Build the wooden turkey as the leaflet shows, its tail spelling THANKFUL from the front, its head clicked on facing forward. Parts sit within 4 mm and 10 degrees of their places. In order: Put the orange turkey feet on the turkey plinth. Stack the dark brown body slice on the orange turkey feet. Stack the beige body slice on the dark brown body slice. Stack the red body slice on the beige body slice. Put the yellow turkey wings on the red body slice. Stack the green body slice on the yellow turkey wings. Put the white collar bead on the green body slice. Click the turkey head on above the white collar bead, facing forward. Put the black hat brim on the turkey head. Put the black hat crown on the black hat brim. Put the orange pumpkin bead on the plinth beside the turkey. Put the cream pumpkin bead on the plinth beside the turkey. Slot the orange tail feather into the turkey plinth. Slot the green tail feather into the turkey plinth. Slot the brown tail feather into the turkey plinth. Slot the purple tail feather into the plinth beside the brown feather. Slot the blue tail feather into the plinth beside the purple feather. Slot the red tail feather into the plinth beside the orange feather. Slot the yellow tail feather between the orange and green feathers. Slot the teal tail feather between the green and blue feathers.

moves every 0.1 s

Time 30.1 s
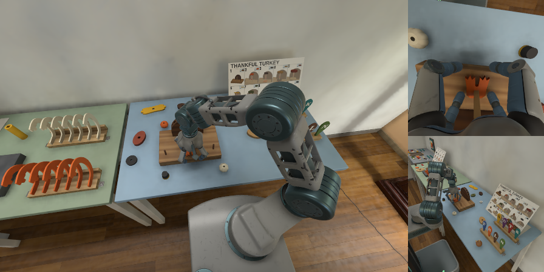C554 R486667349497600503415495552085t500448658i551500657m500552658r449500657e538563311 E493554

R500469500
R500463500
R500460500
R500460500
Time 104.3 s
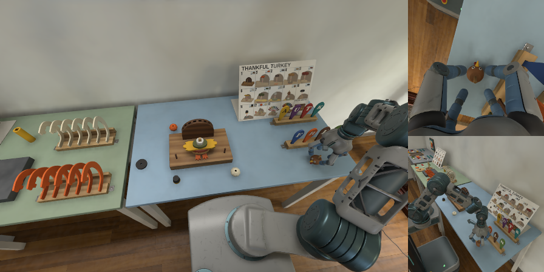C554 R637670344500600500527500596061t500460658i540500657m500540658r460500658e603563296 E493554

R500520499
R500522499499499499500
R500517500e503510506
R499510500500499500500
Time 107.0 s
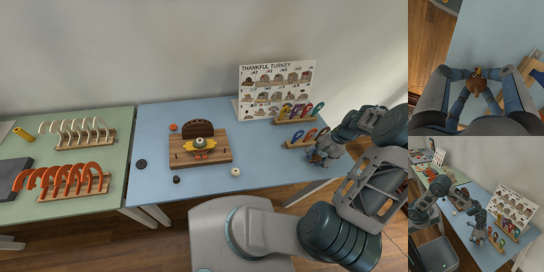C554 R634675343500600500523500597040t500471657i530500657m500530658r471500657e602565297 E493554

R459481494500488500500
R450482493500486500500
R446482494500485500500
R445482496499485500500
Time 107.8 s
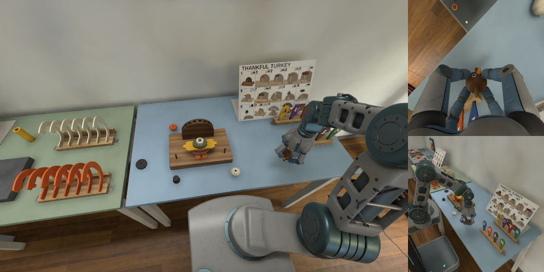C554 R591660341501600500480500598040t500471657i530500657m500530658r471500657e581551285 E493554

R444484506500484501500e485497495
R445484507499484501500
R445484508499485500500
R445483508500485500500
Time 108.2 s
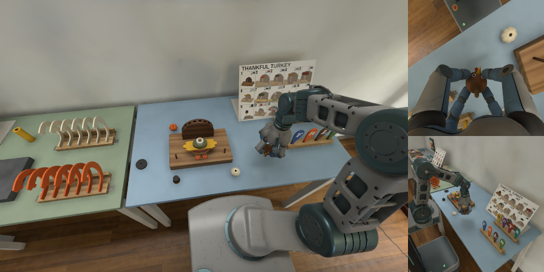C554 R570654344501600500461501592040t500471657i530500657m500530658r471500657e575550284 E493554

R445484507500484501500
R445484507500484501500
R446484506499485500500
R445483506500485500500
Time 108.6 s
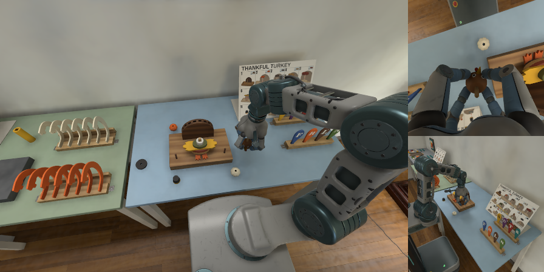C554 R544646348501600500439501579040t500471657i530500657m500530658r471500657e570549289 E493554

R445484507500484501500
R445484506500484501500
R445486506500485500500
R445487507500485500500
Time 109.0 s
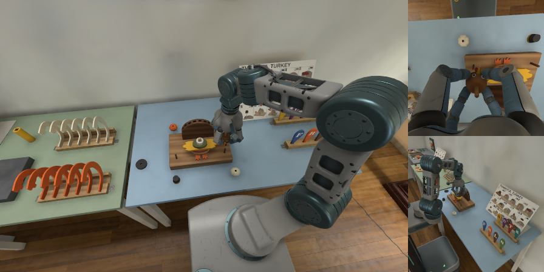C554 R520639351501600500422501563040t500471657i530500657m500530658r471500657e562550298 E493554

R446490507499485501500
R450494506499486501500e472510521
R462497504500490500500
R475499502501494500500
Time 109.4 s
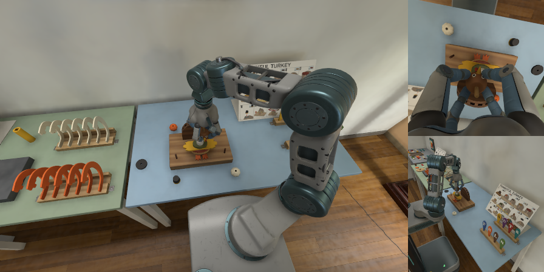C554 R500636353501600499411502546040t500471657i530500657m500530658r471500657e551553307 E493554

R488500502501497501500
Rt500519492i471501485m499468483r530501485
hold
hold
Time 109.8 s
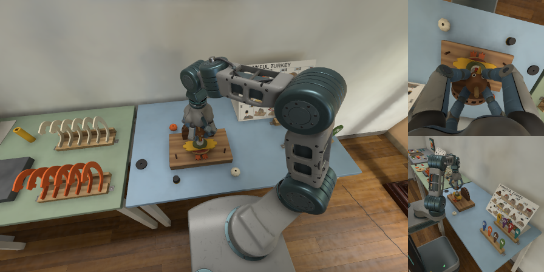C554 R496636354501600500410501544040t500471657i530500657m500530658r471500657e549554308 E493554

hold
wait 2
R500502500
R501504499499500501500
R501506499
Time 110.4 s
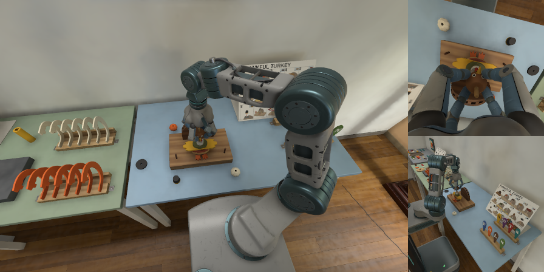C554 R496637353500600500410500544040t500471657i530500657m500530658r471500657e549554308 E493554

R502508499
R501510499500500501500
R500510500
R500508500
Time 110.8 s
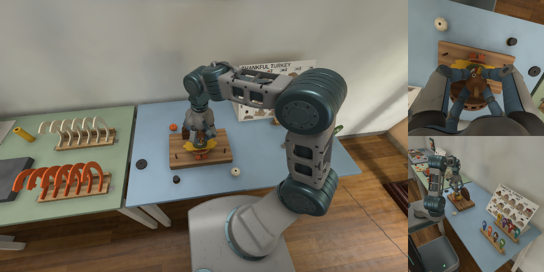C554 R497640353499600500410499544040t500471657i530500657m500530657r471500657e549554308 E493554

R500508500
R500509500
R500509500
R500510500
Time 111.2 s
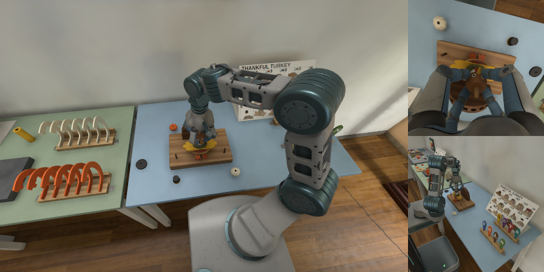C554 R497642354499600500410499544040t500471657i530500657m500530657r471500657e549554309 E493554

R500511500
R500509500t500521491i472500486m500469485
R500510500
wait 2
R500508500
R500506500
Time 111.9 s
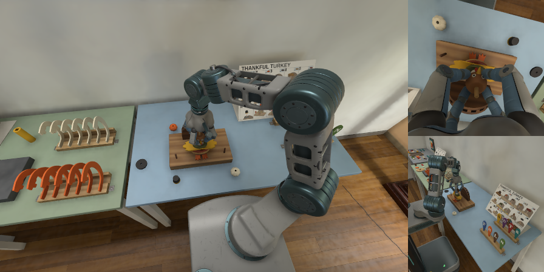C554 R496643354498600500410499544040t500471657i530500657m500530657r471500657e549554309 E493554

R500503500
R500500500
R500498500
R500497500
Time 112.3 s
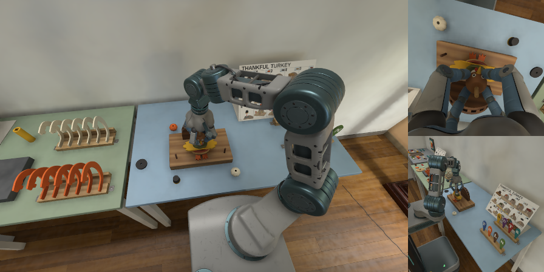C554 R497643353499600499410499544040t500471657i530500657m500530658r471500657e549554309 E493554

hold
R500497500
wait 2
R500499500
R500501500t500516493i478500490m500476489r523500489
R500502500t500505498i492500497m500492497r508500497
Rt500499500i501500500m500501500r499500500
Rt500497500i503500500m500503500r497500500
Rt500495500i505500500m500505500r495500500
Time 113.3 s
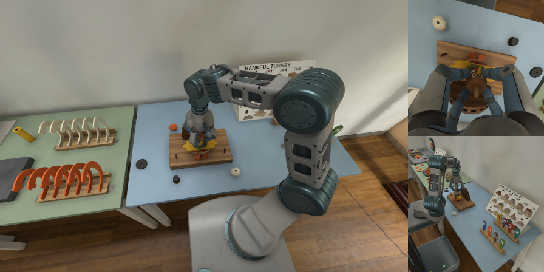C554 R497643354499600500410499544045t500469657i532500657m500533658r468500657e549554309 E493554

Rt500491500i509500500m500509500r491500500
Rt500492500m500507500r493500500
Rt500495500i504500500m500504499
Rt500499500
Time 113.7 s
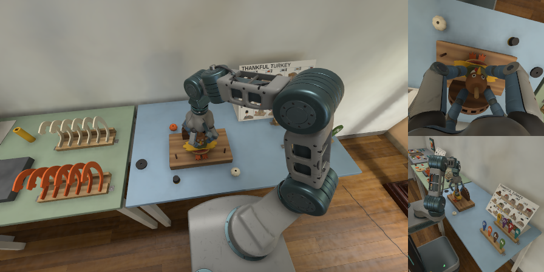C554 R497644353499600500410499544061t500460657i540500657m500540657r461500657e549554309 E493554

hold
hold
R500496499
R499491499
R496482499
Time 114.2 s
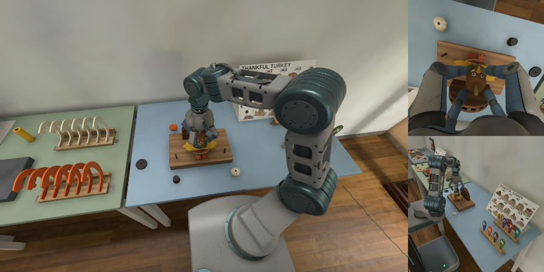C554 R496641353499600500410499544061t500461657i540500657m500540657r460500657e549554309 E493554

R491476498500501499500
R479479494500502499500
R465488490500503500500t500495500i505500500m500505500r495500500
R454501488500503500500
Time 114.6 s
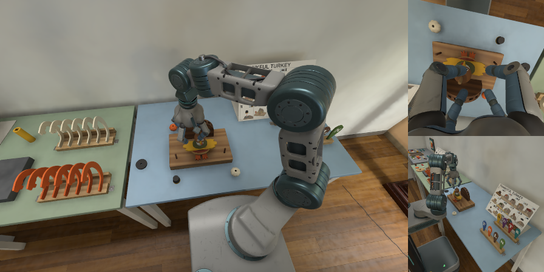C554 R485634350499600500412499547065t500458657i542500657m500542657r458500657e545554310 E493554

R450512489500503500500i504500500
R450522491500503500500e461517513
R452529493500504500500
R455534494500504500500
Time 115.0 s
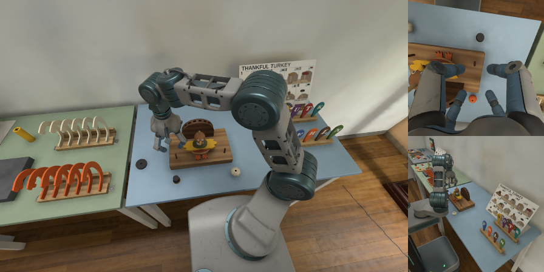C554 R464643347500600499414501552070t500456657i544500657m500545657r456500657e529560316 E493554

R456536496500504500500
R457537497500504501500
R457537497501503501500
R456536496501503501500
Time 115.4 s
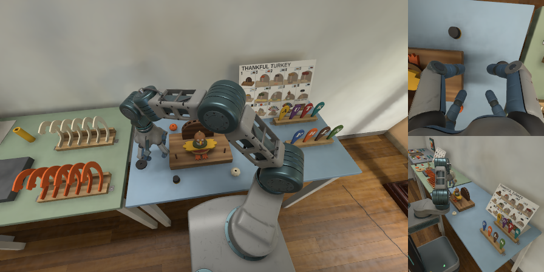C554 R446659345501600499417501556071t500456657i544500657m500545657r456500657e511569321 E493554

R455535495501504501500e461530505
R457534495500504501500
R461531496500503501500
R470524498501502501500
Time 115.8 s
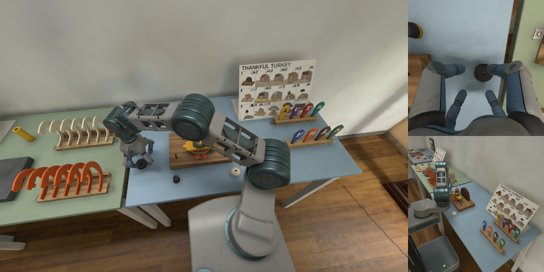C554 R428672343501600499420501560071t500456657i544500657m500545657r456500657e494581324 E493554

R480516499501502501500
R491507500
hold
hold
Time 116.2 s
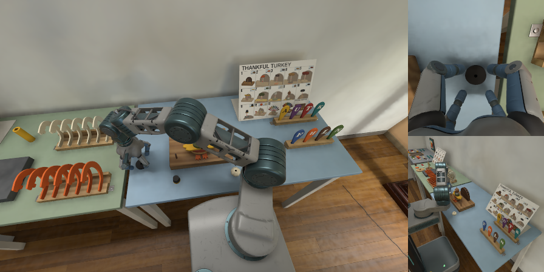C554 R424675343501600500421501562071t500456657i544500657m500545657r456500657e489585324 E493554

hold
hold
R500503499
R501506499500499500500
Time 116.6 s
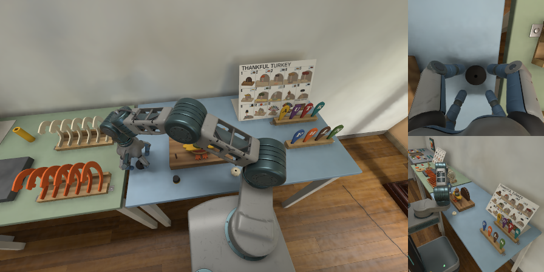C554 R424676343500600500421500562071t500456657i544500657m500545657r456500657e489585324 E493554

R501510499
R501511499
R500509499
R500506499
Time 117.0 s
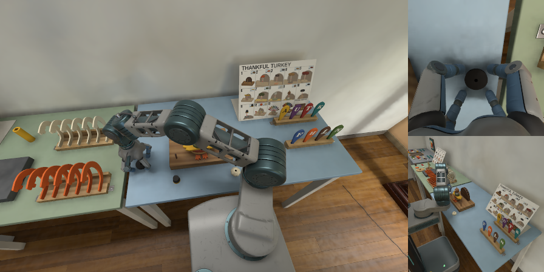C554 R425680343501600500421500561071t500456657i544500657m500545657r456500657e488587324 E493554

hold
hold
Rt500505500i495500500m500496500r505500500
hold
Rr505500500
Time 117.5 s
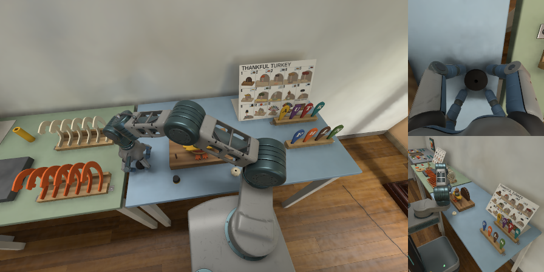C554 R425681343500600500421500561064t500459657i541500657m500542657r459500657e488587324 E493554

Rt500505500i495500500m500496500r505500500
Ri496500500m500496500r505500500
Rt500504500i496500500r505500500
Rt500504500i496500500m500496500r505500500
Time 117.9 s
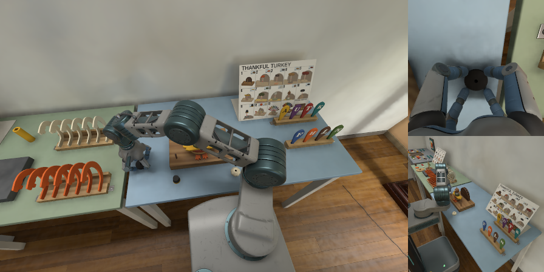C554 R425681343500600500421500561055t500465657i536500657m500538657r465500657e488587324 E493554

Rt500504500i496500500m500496500r505500500
Rt500504500i496500500r505500500
Rt500505500i496500500m500496500r505500500
Rt500499500i501500500r499500500
Rt500499500i501500500m500496501r499500500
Rt500501500i499500500m500501501r502500500
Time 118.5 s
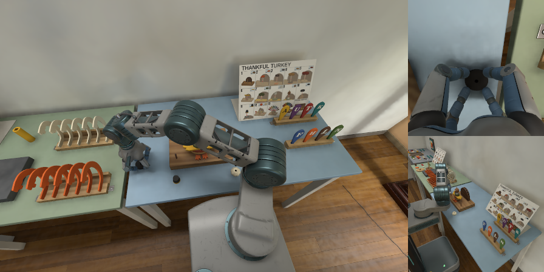C554 R425680343500600500421500561047t500467658i534500658m500533658r467500658e488587324 E493554

Rt500507498i490500497m500493498r511500497
hold
Rm500493497r509500497
Rt500504499r507500497
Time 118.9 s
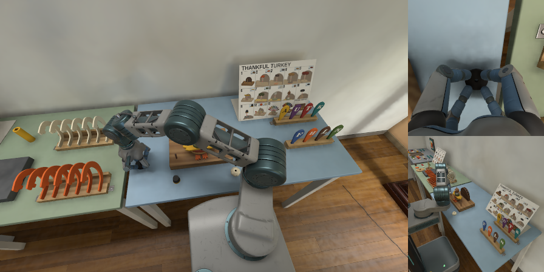C554 R425680343500600500421500561034t500474656i527500655m500527655r475500656e488587324 E493554

Rt500503499i495500499m500496499r505500498
Rt500504499i494500498m500496499r506500498
Ri493500498m500495498r508500497
R501498500t500504499i492500497m500494498r509500497
R503493501t500505498i490500496m500493497r510500496
R511483502500500501500t500506498i489500496m500491497r511500496
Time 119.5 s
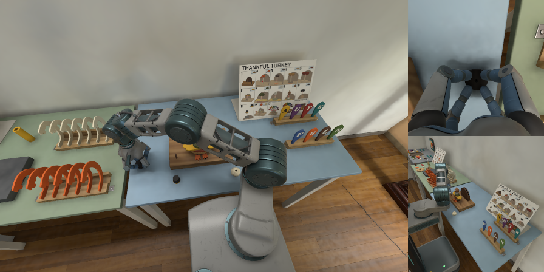C554 R425679343500600500421500561033t500475656i527500656m500526655r475500656e489586324 E493554

R520475503t500507497i488500495m500490496r513500494
R530468505i487500495m500489496r514500494
R537465506501500500500t500508497i486500494m500488495r515500493e539475493
R541464506t500509496i484500493m500487494r516500492
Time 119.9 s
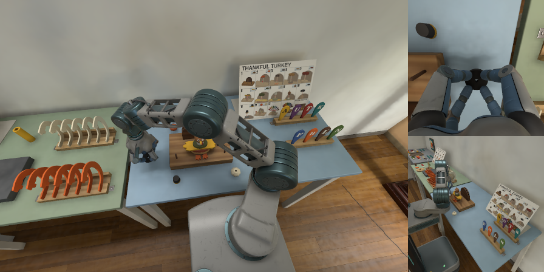C554 R439665345499600501421498561033t500475656i527500656m500526656r475500656e502577322 E493554

R542464506500500500500t500510496i483500493m500485494r517500492
R541465507t500510495i482500492m500484493r518500491
R541464507500500500500t500511495i481500491m500483492r520500490
R542464507t500512494i480500490m500482491
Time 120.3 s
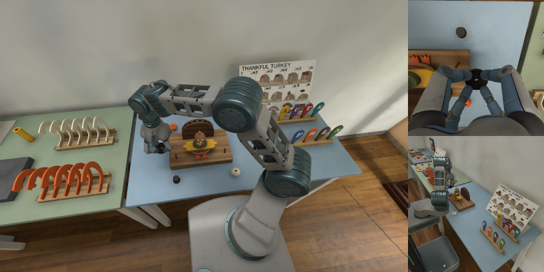C554 R457649348497600502421497561033t500475656i527500656m500526656r475500656e519565318 E493554

R541464506t500513494i479500489m500481490r522500489
R541464507i478500489m500480490r523500488
R541464507499500498500t500514493i477500488m500479489r524500487
R542465507t500515492i475500487m500478488r525500486
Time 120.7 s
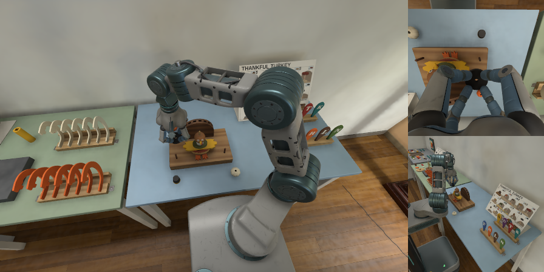C554 R474634350498600502421498561033t500475656i527500656m500526656r475500656e535557314 E493554

R543469507t500516492m500476487r526500485
R544478507499500498500i473500486r527500485
R542486508t500517491i472500485m500474486r528500484e525496489
R532495507t500518491i471500484m500473485r529500483
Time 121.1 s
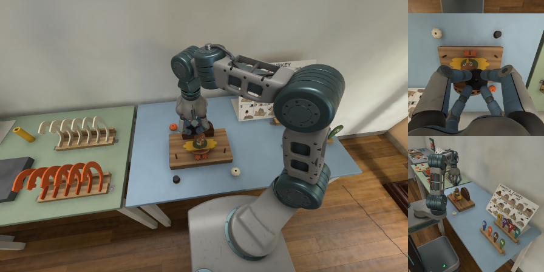C554 R492626353499600501421499561033t500475656i526500656m500526656r475500656e548552308 E493554

R522501504499500499500t500519490i470500483m500472484r530500482
R511502502
R503501501t500520489i468500481m500470482r532500480
hold
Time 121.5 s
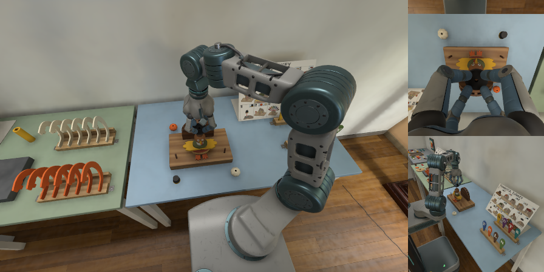C554 R497626354500600500421500561032t500475656i526500656m500526656r475500656e551552307 E493554

Rt500521489i466500480m500468481r534500479
hold
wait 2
R500502500500501500500
R501504500
